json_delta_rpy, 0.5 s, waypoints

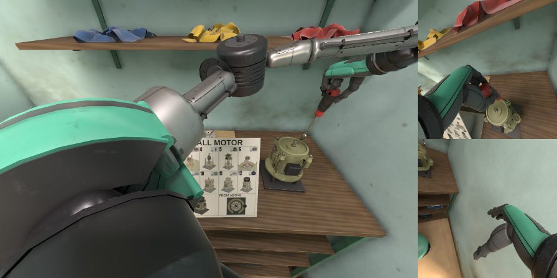R 259 -375 481, 0 0 -100, 99 14 0, 96, tips 15 -12 123, 21 106 124, 4 106 125, -13 107 122, -28 104 102. L 614 240 394, 23 12 -97, -11 -98 -15, 14, tips 15 -26 124, 15 -66 125, 7 -45 63, -10 -43 56, -22 -42 51. Base. Head 57 39. Camera 50 72 587, 42 65 -63, 84 -55 -1

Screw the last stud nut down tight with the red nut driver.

{"right": {"position": {"x": 0.0, "y": -0.7, "z": -0.1}, "thumb": {"thumb_x": 0.0, "thumb_y": 0.1, "thumb_z": 0.0}}, "left": {"position": {"x": 0.7, "y": -1.0, "z": -8.2}, "rotation": {"roll": 2.0, "pitch": 2.7, "yaw": -10.7}, "grip": 0.00, "thumb": {"thumb_x": 4.0, "thumb_y": -37.0, "thumb_z": -16.0}, "index": {"index_x": 7.4, "index_y": 37.0, "index_z": -17.8}, "middle": {"middle_x": 0.0, "middle_y": -0.4, "middle_z": 0.4}, "ring": {"ring_x": -0.1, "ring_y": -0.1, "ring_z": -0.2}, "little": {"little_x": 0.4, "little_y": 0.0, "little_z": 0.0}}, "head": {"pan": -0.1, "tilt": 0.0}}
